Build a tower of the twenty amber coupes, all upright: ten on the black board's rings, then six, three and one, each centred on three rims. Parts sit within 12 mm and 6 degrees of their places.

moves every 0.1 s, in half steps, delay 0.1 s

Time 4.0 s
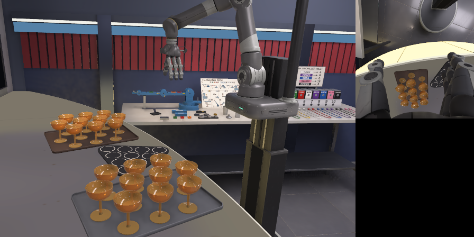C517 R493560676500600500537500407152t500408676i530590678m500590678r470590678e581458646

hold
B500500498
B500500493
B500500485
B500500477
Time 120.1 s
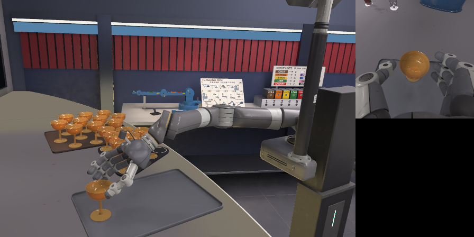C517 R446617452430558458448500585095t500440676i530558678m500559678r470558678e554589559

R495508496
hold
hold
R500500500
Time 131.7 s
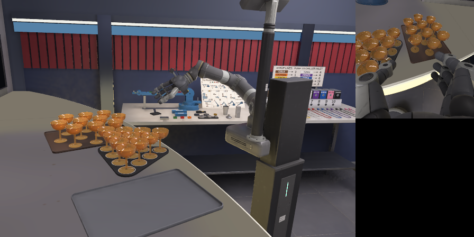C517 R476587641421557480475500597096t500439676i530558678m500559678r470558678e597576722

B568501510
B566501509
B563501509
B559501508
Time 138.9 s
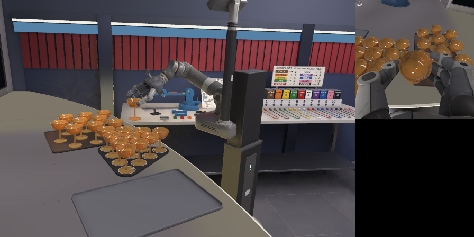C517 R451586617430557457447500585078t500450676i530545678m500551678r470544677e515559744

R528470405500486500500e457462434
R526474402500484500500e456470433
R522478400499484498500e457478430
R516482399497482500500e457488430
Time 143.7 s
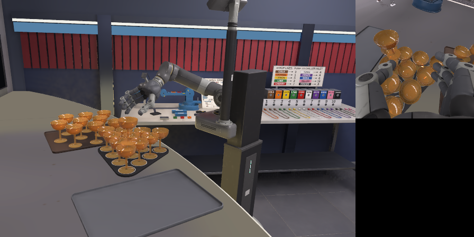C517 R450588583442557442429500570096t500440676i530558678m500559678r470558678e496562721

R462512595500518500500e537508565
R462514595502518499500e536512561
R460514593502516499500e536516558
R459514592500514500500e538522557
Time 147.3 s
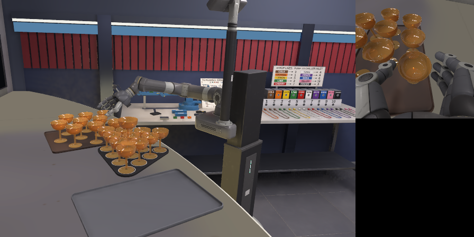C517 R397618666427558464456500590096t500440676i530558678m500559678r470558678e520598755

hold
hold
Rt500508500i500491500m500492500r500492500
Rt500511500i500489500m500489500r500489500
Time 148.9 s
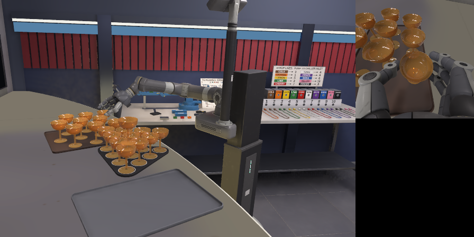C517 R397618666427558464456500590076t500454676i530542678m500553678r470543678e520598755

Rt500503500i500501500r500501500
Rt500502500i500502500m500492500r500502500
R502496499t500502500i500502500r500502500
R502490499t500501500i500502500m500493500r500502500
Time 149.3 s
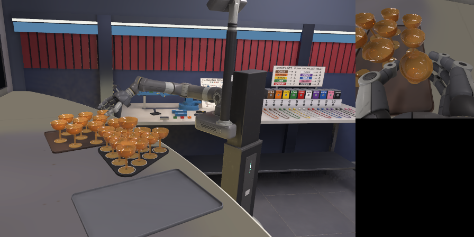C517 R397618666427558464456500590077t500452676i530543678m500553679r470544678e520598755

R506478501
R513464500498498501500m500494499
R523446497i500501500r500501500e509468508
R535432493500498500500
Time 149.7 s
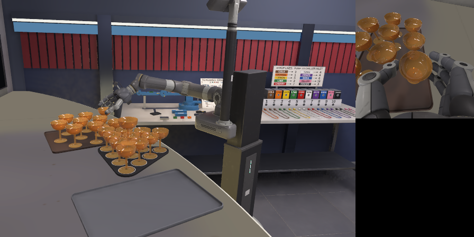C517 R400610665427557463455500589077t500451676i530544678m500552678r470545678e521593756

R545426480502496499500t500502500i500501500m500495500r500501500e509452506
R553424467500494500500e507452502
R553430454500492500500e503450498
R554440442500492500500e498446491
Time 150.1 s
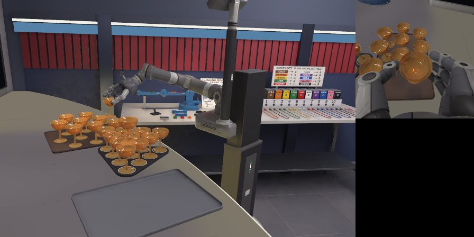C517 R411594659428557461452500588078t500451676i530545678m500552678r470546678e523582757

R551450428500490500500t500503499m500494500e489456486
R547460419500486500500t500504499e477464477
R541472411500484500500i500499500e472470473
R536480409500484500500e466478468
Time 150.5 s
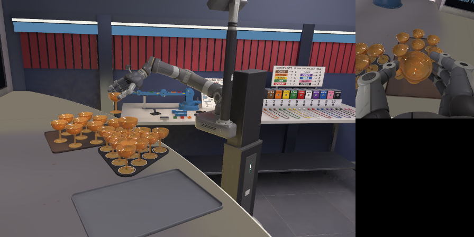C517 R421585641432557454444499583077t500451676i530545678m500552678r470546678e519573753

R534486406500480500500t500503500e463484465
R531488406500478500500i500501500e459494463
R530492404499476498500t500502500m500495500e454500457
R529496403499474498500e454506457
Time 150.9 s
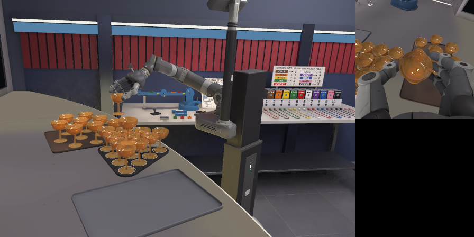C517 R429583619440558444432500573078t500451676i530545678m500552678r470546678e510570744

R527498404500472500500e452514454
R526498405498470501500t500503500e451520449
R524500403498468501500i500499500m500494500e452520444
R524500403498466501500e453522438
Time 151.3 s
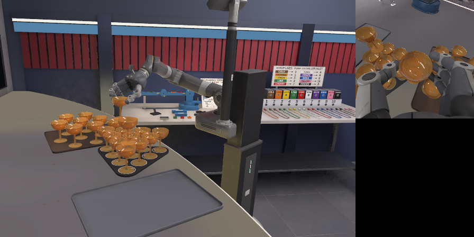C517 R435582597454558432417500555078t500451676i530545678m500552678r470546678e499573732

R523500402500466500500t500504500e452528434
R522502403500468500500e452526424
R519504410498472501500e460522428
R518506421497476500500e467522434
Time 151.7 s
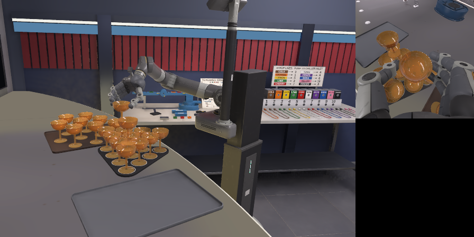C517 R440583576472558423406499533077t500451676i530544678m500552679r470546678e489578716

R512506440497484500500t500503500e477520450
R505508461498490501500
R501508479500494500500i500501500m500495499
hold
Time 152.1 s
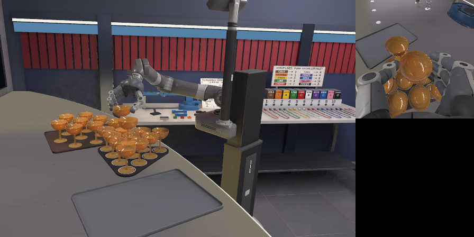C517 R442585566480558421403500524078t500451676i530544678m500552679r470546678e485581707

R500500500
hold
hold
hold
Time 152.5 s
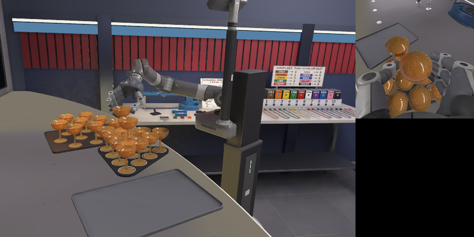C517 R442585566480558421403500524078t500451676i530545678m500552678r470546678e485581707

R499508486i500499500m500494500
R498516471
R497520472
R498518484
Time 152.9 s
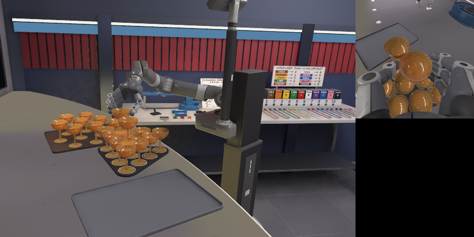C517 R441588561480558421403500524078t500451676i530544678m500551678r470546678e484582704

R499514496
R502512499m500495500
hold
hold
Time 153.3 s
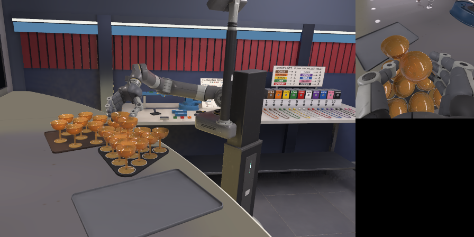C517 R441591560480558421403500524078t500451676i530544678m500552678r470546678e484583704

hold
hold
hold
Rt500502500m500497500
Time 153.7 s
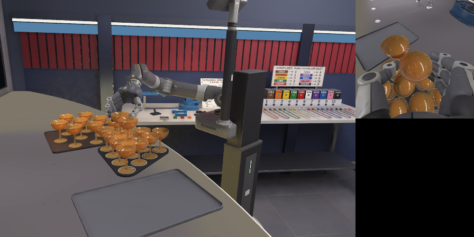C517 R441591560480558421403500524078t500451676i530544678m500552678r470546678e484583704

Rt500501500m500499500
Rt500498500i500502500m500502500r500502500
Rt500497500i500503500m500503500r500503500
Rt500495500i500505500m500504500r500505500
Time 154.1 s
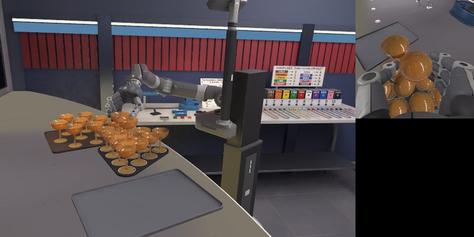C517 R441591560480558421403500524081t500449676i530545678m500554678r470547678e484583704

Rt500492500i500511500m500508500r500509500
Rt500491500i500512500r500510500
Rm500503500
Rm500499500
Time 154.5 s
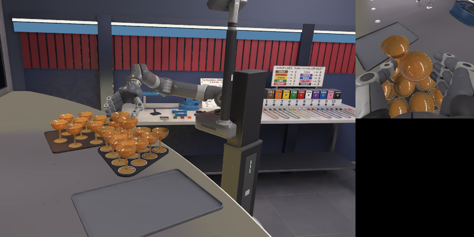C517 R441590560480558421403500524096t500441676i530557678m500560678r470557678e484583704

hold
hold
hold
R500498500
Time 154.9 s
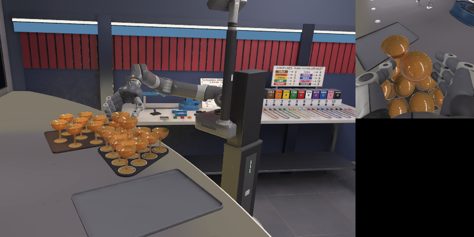C517 R441591560480558421403500524096t500440676i530558678m500559678r470558678e484583704

hold
R501498502
R503496508
R506492521
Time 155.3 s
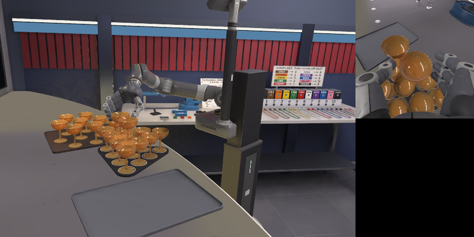C517 R441590561480558421403500524096t500440676i530558678m500559678r470558678e484583704

R507484535
R506482554500504500500e516496543
R505486572500512500500e523498560
R501498584500520500500
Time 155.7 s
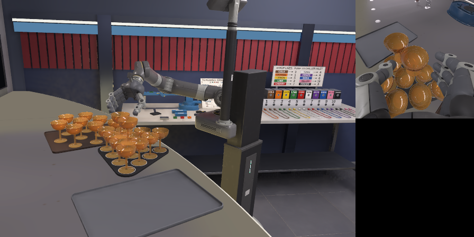C517 R442587572476557422404500529096t500440676i530558678m500559678r470558678e488582714

R498510590500528500500
R494518585500532500500e544480574
R492520579502534499500e542478561
R491522574502534499500e540478552
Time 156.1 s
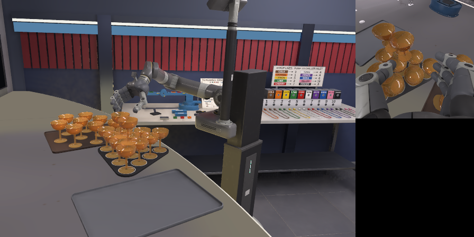C517 R441590591458557429414500551096t500440676i530558678m500559678r470558678e497578731

R493522570500534500500e540474545
R492522569500534500500e538472539
R491522567503534500500e534474535
R491524570503536500500e532476529
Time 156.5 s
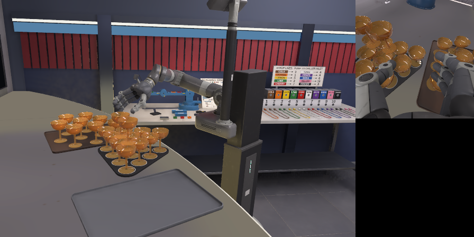C517 R438595607441557443430500572096t500440676i530558678m500559678r470558678e506574741

R489526574502536499500e531480527
R487526573502532499500e529482525
R485526567502528499500e524492522
R483526551500522500500
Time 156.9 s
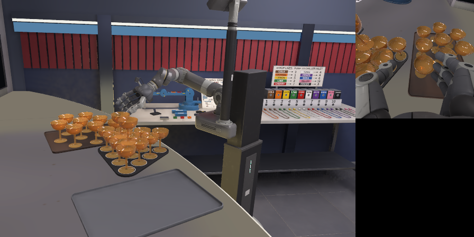C517 R435601624429557459450500586096t500440676i530558678m500559678r470558678e512571746

R483522528500514500500
R488516511
R494506502503502500500
hold
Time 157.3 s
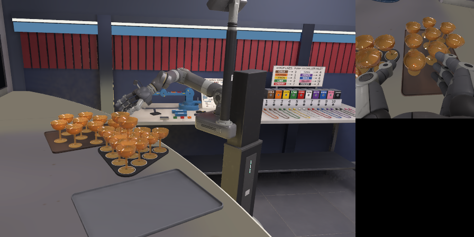C517 R432604628427557463455500590096t500440676i530558678m500559678r470558678e513572747

hold
hold
hold
hold
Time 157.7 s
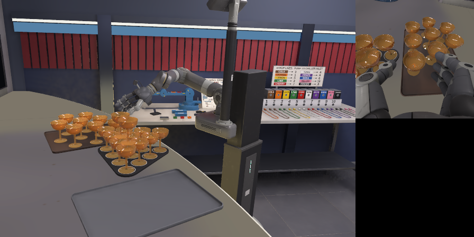C517 R432604628427557464456500590096t500440676i530558678m500559678r470558678e513571747

hold
R502502499
hold
hold
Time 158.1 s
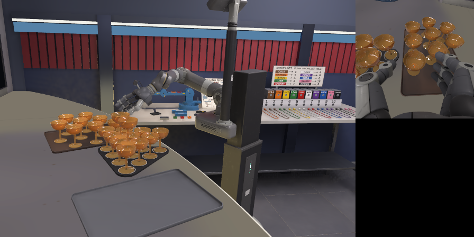C517 R433605627427557464455499590096t500440676i530558678m500559678r470558678e513571747

hold
R484524492
R467548483497500500500e472540483
R459554479e468552481
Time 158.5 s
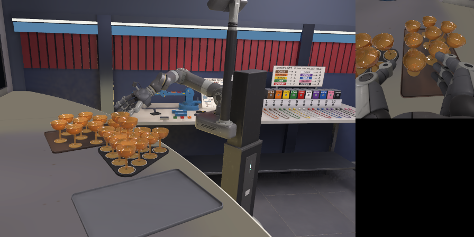C517 R429610626427557463455500590096t500440676i530558678m500559678r470558678e510575745

R464550482e473544481
R476536488e482530486
R485522494e490516490
R493508498e495506494
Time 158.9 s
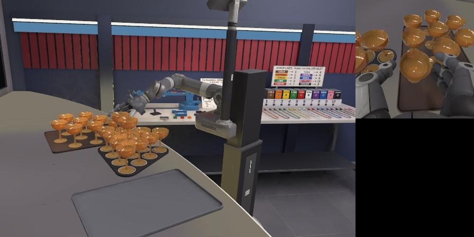C517 R423618623427557463455501590096t500440676i530558678m500559678r470558678e505582742

Re499504498
hold
hold
hold
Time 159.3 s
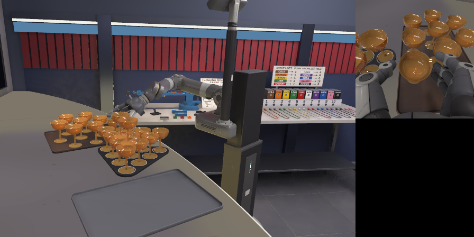C517 R423618623427557463456501590096t500440676i530558678m500559678r470558678e505582742

Rt500509499i500491500m500492499r500491500
Rt500511499i500489500m500489499r500489500
Rt500501500i500499500m500501500r500499500
Rt500504500i500498500m500499500r500498500
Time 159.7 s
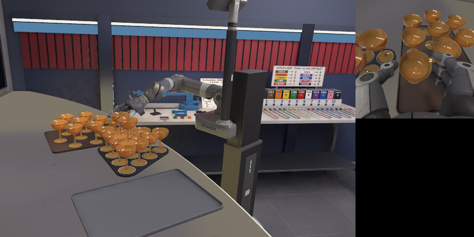C517 R423618623427557463456501590081t500447675i530551678m500552678r470550678e505583742

Rt500509500i500496500m500496500r500496500
Rt500515499i500492500m500491500r500491500
Rt500502500i500497500m500497500r500497500
Rt500501500m500497500
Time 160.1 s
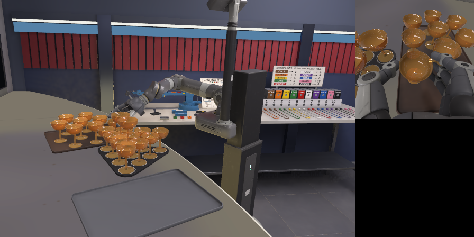C517 R423618623427557463456501590077t500452676i530547678m500553678r470546678e505583742

Rt500504500i500499500m500495500r500499500
Rt500507500m500494500
Rt500507499
Rt500507499i500497500m500492500r500497500
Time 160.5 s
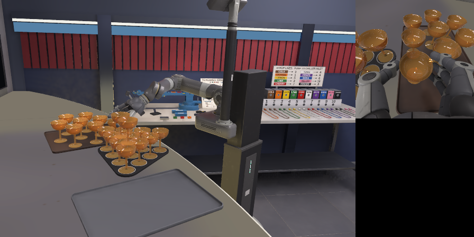C517 R423618623427557463456501590077t500452676i530546678m500553678r470546678e505583742

Rt500504500i500498500m500493500r500498500
Rt500502500i500499500m500493500r500499500
Rt500501500i500501500m500494500r500501500
hold
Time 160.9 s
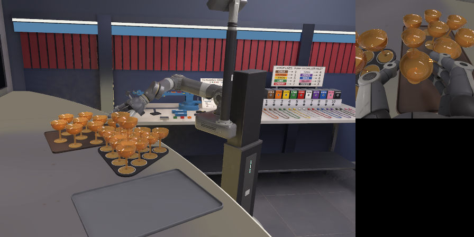C517 R423618623427557463456501590077t500452676i530545678m500553678r470544678e505582742

R500496500t500501500r500502500
R500490500503500500500i500501500m500495500
R502478499
R503462498t500501500i500501500e501472494
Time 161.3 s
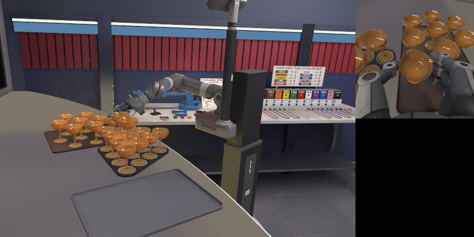C517 R423616622426557464456499590078t500451676i530546678m500552678r470546678e505580741

R505444496499496498500e506472501
R506426491500488500500t500502500e510464503
R505418484500480500500t500504499m500494499e511466504
R507420477500472500500i500499500r500499500e508482504
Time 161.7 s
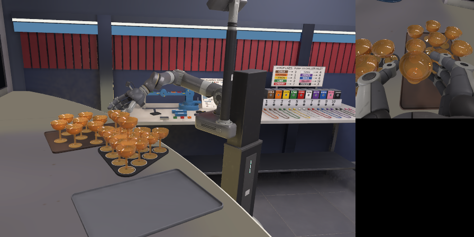C517 R424601620430558458448500585078t500451676i530546678m500552678r470546678e507572741

R508426471500466500500t500505499e502494499
R508434464500464500500t500504500m500495500e492502493
R508442458497464500500t500503500e482510483
R509450456497466500500t500502500i500501500m500495500r500501500e476514475
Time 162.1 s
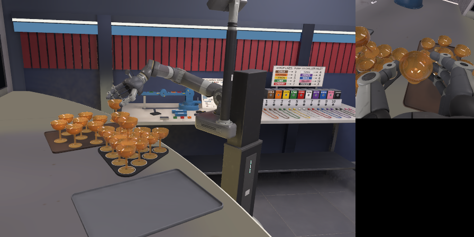C517 R426586612444558441428500569077t500452676i530545678m500552678r470545678e505572739

R508458451500466500500m500495500e469516466
R509462446500466500500m500496500e464518459
R511474439498466501500t500501500
R512490433498464501500t500502500
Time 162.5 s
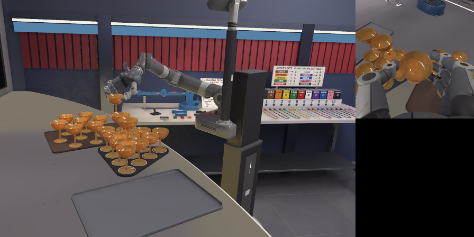C517 R429578599461558428412500548078t500451676i530546678m500552678r470546678e498575731

R510508434500468500500m500495500
R506526442500474500500t500503500m500494500
R504534456500480500500i500499500r500499500
R501530472497486500500e483538475
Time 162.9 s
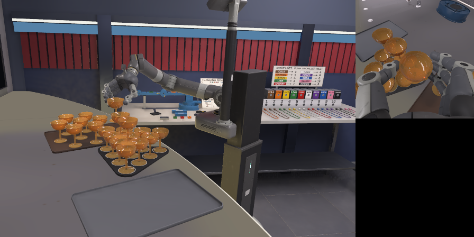C517 R431583587477558422404500528077t500451676i530546678m500552678r470546678e491582720

R499518486498492501500e488526481
R499508496500498500500m500495500
hold
Rm500496500
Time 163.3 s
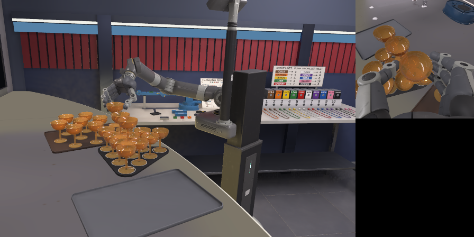C517 R431585584480558421403500525078t500451676i530546678m500552678r470545678e489585718

Ri500501500r500501500
Rt500502500
hold
hold
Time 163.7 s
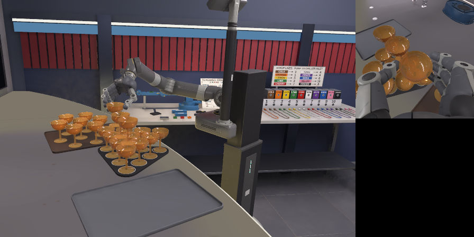C517 R431585585480558421403500525078t500451676i530546678m500552678r470546678e489585718

R498508484t500503500i500499500m500495499
R497516470t500504500m500494500r500499500
R497520472
R496520485m500495500
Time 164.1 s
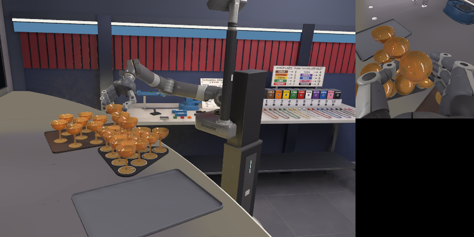C517 R430588580480558421403500525077t500451676i530546678m500552678r470545678e488586715

R498514494498500501500
R500510497t500503500
R502506499t500502500i500501500m500496500r500501500
R501502502
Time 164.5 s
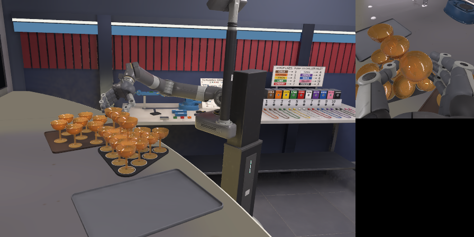C517 R430591579480557421403500525077t500451676i530546678m500552678r470545678e488588714

hold
hold
hold
hold
